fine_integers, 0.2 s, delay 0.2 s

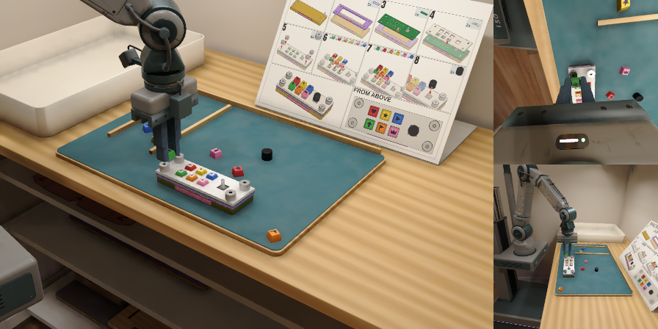R 413 -166 855, -1 1 -100, 99 17 -1, 17. Camera -167 -991 1428, 58 63 -52, 73 -68 0
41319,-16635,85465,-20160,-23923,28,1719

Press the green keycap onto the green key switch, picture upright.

41927,-19051,84755,-20188,-23972,61,988
